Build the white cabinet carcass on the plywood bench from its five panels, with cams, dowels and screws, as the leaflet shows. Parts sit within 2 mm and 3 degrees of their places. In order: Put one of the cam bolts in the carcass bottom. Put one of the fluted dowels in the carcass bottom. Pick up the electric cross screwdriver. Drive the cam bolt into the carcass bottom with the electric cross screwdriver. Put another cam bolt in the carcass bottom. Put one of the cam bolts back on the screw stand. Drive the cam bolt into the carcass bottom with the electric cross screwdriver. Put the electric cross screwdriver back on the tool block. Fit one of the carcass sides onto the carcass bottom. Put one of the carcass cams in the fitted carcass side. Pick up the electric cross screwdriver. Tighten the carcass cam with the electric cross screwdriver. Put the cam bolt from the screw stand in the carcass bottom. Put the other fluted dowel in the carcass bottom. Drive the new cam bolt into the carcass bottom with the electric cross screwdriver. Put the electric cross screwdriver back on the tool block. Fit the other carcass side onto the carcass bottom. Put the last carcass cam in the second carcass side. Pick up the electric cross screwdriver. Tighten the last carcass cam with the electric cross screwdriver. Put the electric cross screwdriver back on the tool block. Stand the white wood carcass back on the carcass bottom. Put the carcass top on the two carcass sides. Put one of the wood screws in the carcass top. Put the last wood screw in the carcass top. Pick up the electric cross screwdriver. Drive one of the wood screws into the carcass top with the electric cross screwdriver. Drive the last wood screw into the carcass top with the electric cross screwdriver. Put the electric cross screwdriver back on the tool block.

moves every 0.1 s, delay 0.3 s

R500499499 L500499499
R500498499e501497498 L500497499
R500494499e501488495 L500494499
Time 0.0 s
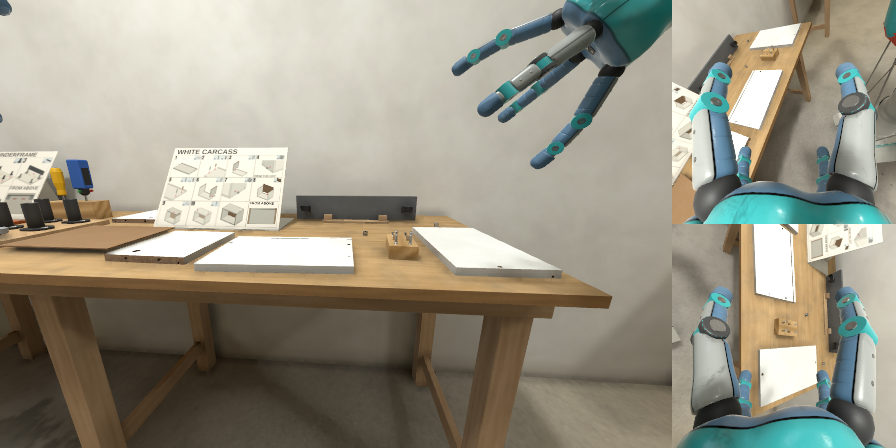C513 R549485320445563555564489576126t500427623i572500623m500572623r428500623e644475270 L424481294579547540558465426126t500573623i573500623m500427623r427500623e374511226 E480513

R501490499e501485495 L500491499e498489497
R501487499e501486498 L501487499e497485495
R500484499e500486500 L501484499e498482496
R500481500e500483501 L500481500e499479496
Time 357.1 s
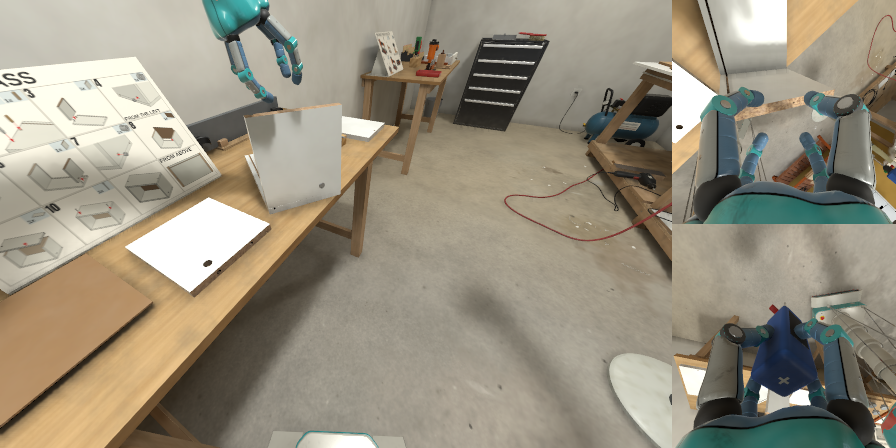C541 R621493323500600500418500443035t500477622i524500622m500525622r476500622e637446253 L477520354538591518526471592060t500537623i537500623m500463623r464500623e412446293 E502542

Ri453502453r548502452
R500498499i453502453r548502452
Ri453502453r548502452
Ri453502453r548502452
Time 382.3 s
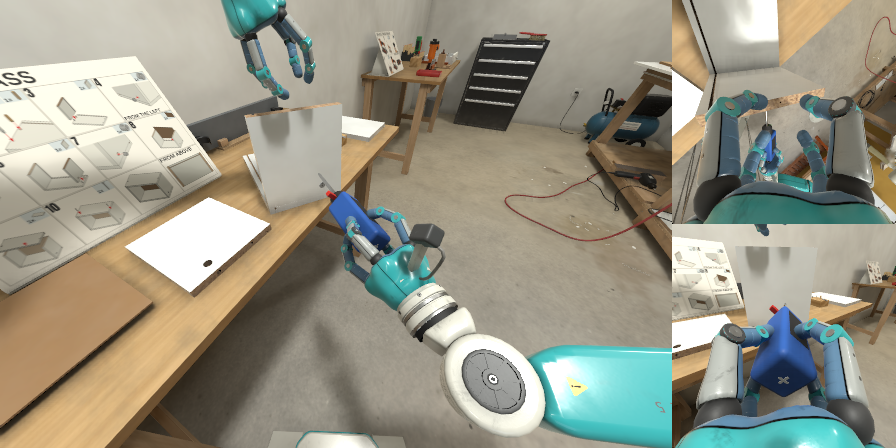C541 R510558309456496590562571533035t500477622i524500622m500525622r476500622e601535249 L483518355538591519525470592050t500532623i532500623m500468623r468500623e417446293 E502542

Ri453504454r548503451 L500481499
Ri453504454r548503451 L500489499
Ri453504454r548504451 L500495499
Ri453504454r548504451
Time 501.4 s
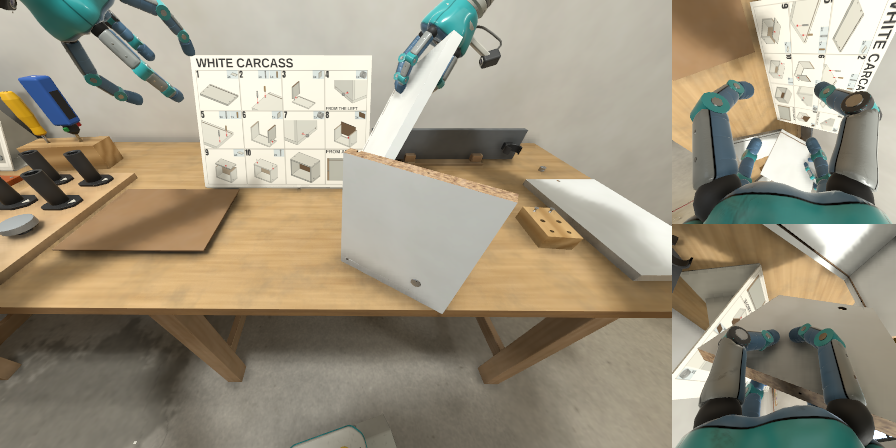C541 R533523363448585492441458431019t500484620i517500622m500516623r484500622e600488307 L440513339523577559439464571086t500550623i549500623m500450623r451500623e381480252 E485542

R525492497519475493500i455502445r544502448
R524492498518475493500i455502445r544502448
R524492498518475492500i455502445r544502448
R522496497516477492500i455502446r544502449
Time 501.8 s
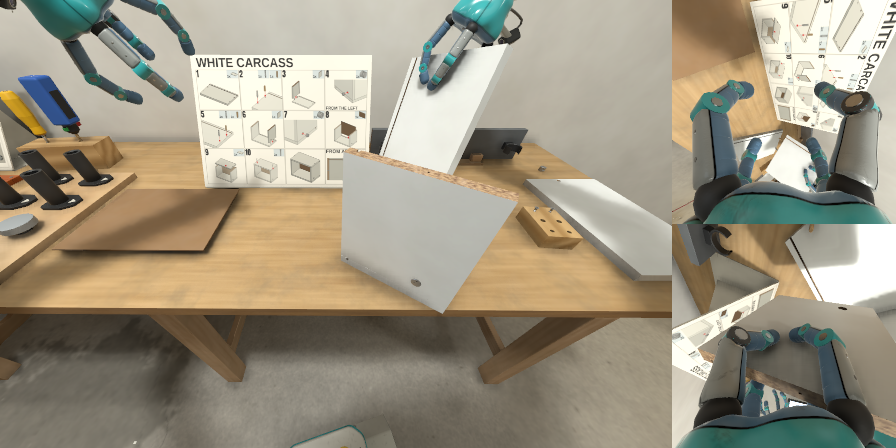C541 R544521363456590502471488405019t500484620i517500622m500516623r484500622e610485303 L440513339523577559439464571086t500550623i549500623m500450623r451500623e381480252 E485542

R518504497512481493500i455502446r544502449
R512513498508487495500t500530477i455502446r544502449
R506516499i455502446r544502449
R503513499501499499500i455502446r544502449
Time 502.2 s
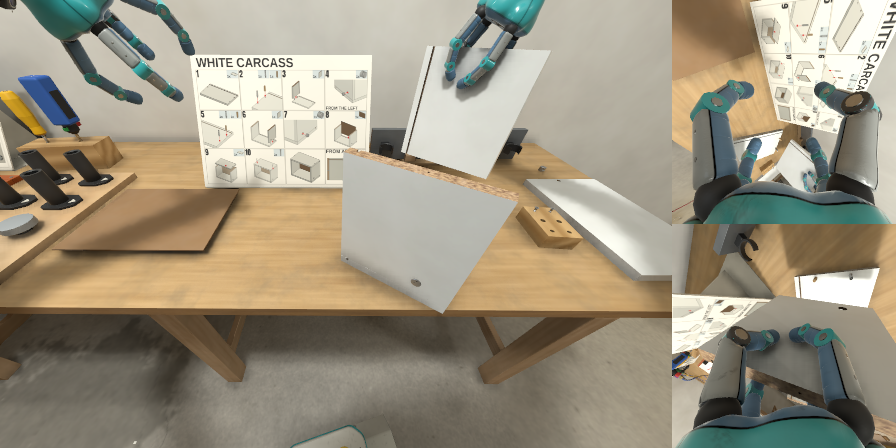C541 R555519363463592512508516402019t500484621i517500622m500516623r484500622e617482299 L440513339523577559439464571086t500550623i549500623m500450623r451500623e381480252 E485542

R501505499i455502445r544502449
R500500498500500500500i455502445r544502449
Ri455502444r544502448
R500497499i455502444r544502448
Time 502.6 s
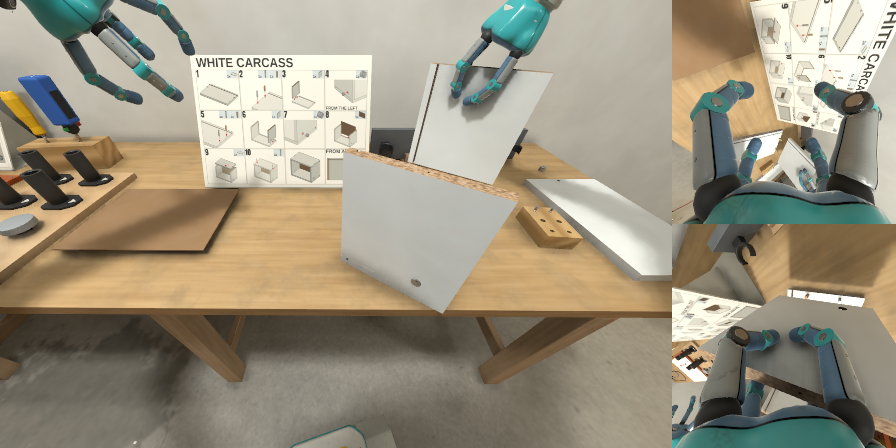C541 R558526363466593515520522405019t500484621i517500622m500516623r484500622e619485297 L440513339523577559439464571086t500550623i549500623m500450623r451500623e381480252 E485542

R500497499i455502444r544502448
R499499499501500500500i455502445r544502449
R499503499i455502445r544502449
R500506499i455502445m501455440r544502449
R500506499500500499500t500530478i455502445r544502449
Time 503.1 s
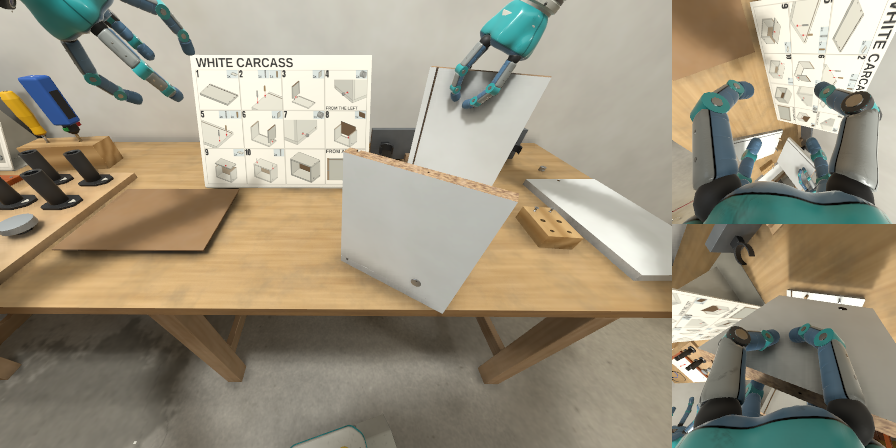C541 R558527363466593515520523405019t500484621i517500622m500516623r484500622e619485297 L440513339523577559439464571086t500550623i549500623m500450623r451500623e381480252 E485542

R499504499i455502445r544502449
R499502499i455502445r544502449
R500500498501500500500i455502444r544502449
R501498498i455502444r544502449
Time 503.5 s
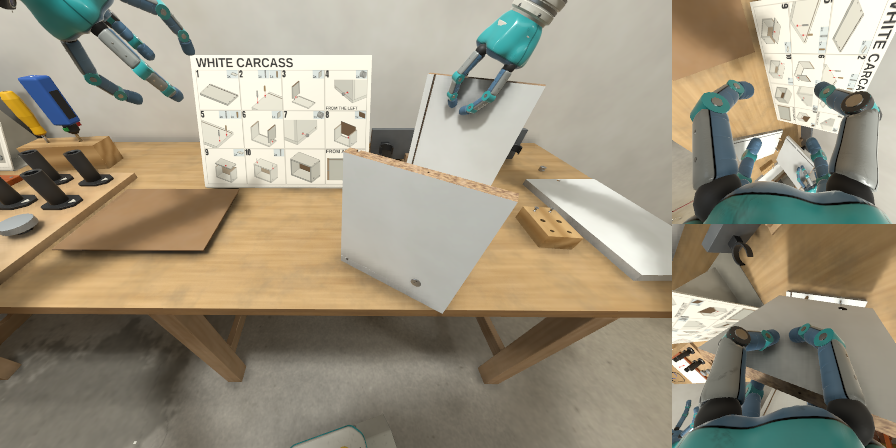C541 R558530363466593516520523405019t500484621i517500622m500516623r485500622e619487296 L440513339523577559439464571086t500550623i549500623m500450623r451500623e381480252 E485542

Ri455502444r544502449
Ri455502444r544502449
Ri455502444r544502449
R501499499499500499500i455502444r544502449
